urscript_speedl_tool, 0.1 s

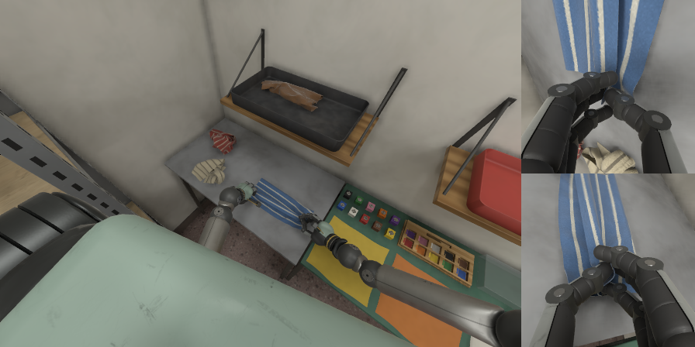R 190 783 313, -44 50 74, 63 -41 66, 0, tips 0 -5 145, 23 -6 143, 0 11 150, -23 -6 144. L -53 791 456, 25 79 56, -52 60 -61, 0, tips 0 5 145, 23 1 145, 0 -12 149, -23 0 145. Base. Head 23 54. Camera 830, 0 81 58, 100 0 0

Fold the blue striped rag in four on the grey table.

speedl(in_tool([0.000, -0.014, -0.003, 0.00, 0.00, 0.00]), a=5) # right
rq_move(255) # right
set_thumb([0.000, -0.086, 0.021]) # right
set_index([0.000, 0.076, 0.016]) # right
set_middle([0.000, 0.077, 0.014]) # right
set_ring([0.000, 0.077, 0.011]) # right
speedl(in_tool([-0.005, 0.015, -0.018, 0.00, 0.00, 0.00]), a=5) # left
rq_move(255) # left
set_thumb([0.000, 0.079, 0.019]) # left
set_index([0.000, -0.068, 0.011]) # left
set_middle([0.000, -0.061, 0.010]) # left
set_ring([0.000, -0.066, 0.010]) # left
set_base([0.000, 0.000, 0.00])
set_head([0.00, 0.00])
